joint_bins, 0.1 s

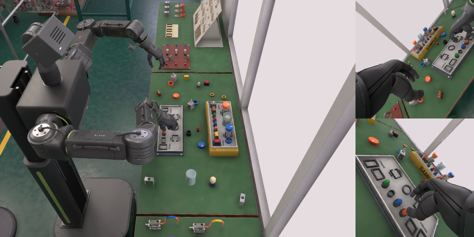R joints 94 10 -111 108 48 -66 94, 451 82 46, -2 1 -100, 94 33 -1, 25, tips 13 22 103, 20 59 106, 5 60 105, -8 34 55, -18 33 50. L joints 128 102 -112 132 84 -70 17, 390 356 191, 0 0 -100, -97 26 0, 28, tips 13 -19 105, 20 -60 105, 5 -60 105, -8 -34 55, -18 -32 50. Torso joints 718. Base. Camera 498 -819 1090, 0 68 -74, 100 1 1

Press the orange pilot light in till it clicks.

130 128 129 129 130 128 127 99 128 127 129 128 128 128 128 128 128 128 128 128 128 128 128 129 125 129 124 130 127 127 107 128 130 128 128 126 128 128 125 127 128 128 128 128 128 128 128 128 128 128
